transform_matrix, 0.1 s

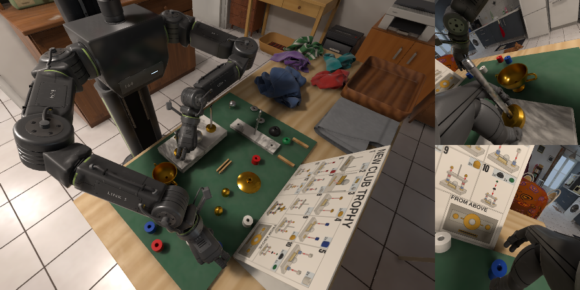R 714 -224 61, 7 28 -96, 97 -25 0, 54, tips 12 6 105, 20 73 106, 5 73 105, -8 34 55, -18 33 50. L 405 -83 57, -19 -19 -96, -71 71 0, 33, tips 12 -15 104, 20 -61 105, 5 -61 105, -9 -36 47, -18 -35 42. Base. Camera 777 -321 657, -39 47 -79, 74 67 3
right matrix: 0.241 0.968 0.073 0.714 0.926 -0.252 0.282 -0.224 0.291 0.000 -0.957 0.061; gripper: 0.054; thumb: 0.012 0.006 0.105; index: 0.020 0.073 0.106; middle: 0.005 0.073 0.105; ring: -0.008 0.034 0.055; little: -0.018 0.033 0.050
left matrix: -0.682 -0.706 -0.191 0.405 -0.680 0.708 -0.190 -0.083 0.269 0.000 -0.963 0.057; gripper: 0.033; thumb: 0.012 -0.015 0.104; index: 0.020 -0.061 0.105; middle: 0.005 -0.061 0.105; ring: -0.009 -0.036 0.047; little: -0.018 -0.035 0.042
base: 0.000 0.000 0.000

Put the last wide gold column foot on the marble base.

right matrix: 0.241 0.968 0.073 0.713 0.926 -0.252 0.282 -0.224 0.291 0.000 -0.957 0.046; gripper: 0.047; thumb: 0.012 0.010 0.105; index: 0.020 0.069 0.106; middle: 0.005 0.068 0.105; ring: -0.008 0.034 0.056; little: -0.018 0.033 0.049
left matrix: -0.681 -0.706 -0.192 0.405 -0.680 0.708 -0.190 -0.083 0.270 0.001 -0.963 0.056; gripper: 0.019; thumb: 0.013 -0.018 0.104; index: 0.020 -0.059 0.105; middle: 0.005 -0.060 0.105; ring: -0.009 -0.035 0.047; little: -0.018 -0.034 0.043
